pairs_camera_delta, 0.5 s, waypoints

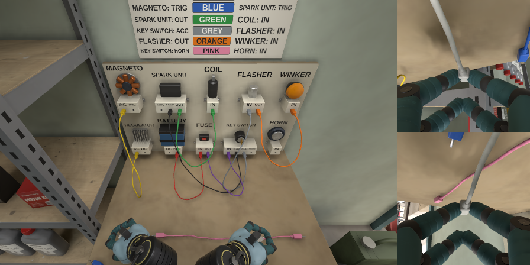R 171 291 524, 62 15 77, -62 -52 59, 6, tips 18 -9 130, 19 13 130, -19 4 130, -19 -6 130. L -224 295 546, -62 19 76, -59 52 -61, 5, tips 18 11 129, 19 -11 130, -19 -5 130, -19 4 131. Base. Head 0 41. Camera 1461, 0 -76 -65

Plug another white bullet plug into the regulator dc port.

R: position x=-131 y=-102 z=-13 rotation rx=+0.1 ry=-26.8 rz=-23.8 grip=-6 thumb thumb_x=+1 thumb_y=+33 thumb_z=-24 index index_x=+0 index_y=-46 index_z=-43 middle middle_x=+0 middle_y=-44 middle_z=-46 ring ring_x=+0 ring_y=+44 ring_z=-46 | L: position x=-2 y=-113 z=+94 rotation rx=-3.9 ry=+29.5 rz=+22.5 grip=-5 thumb thumb_x=+1 thumb_y=-30 thumb_z=-20 index index_x=+0 index_y=+42 index_z=-36 middle middle_x=+0 middle_y=+41 middle_z=-39 ring ring_x=+0 ring_y=-42 ring_z=-42 | base forward=+0 left=+0 turn_left=+0.0 | head pan=+0.1 tilt=-0.1
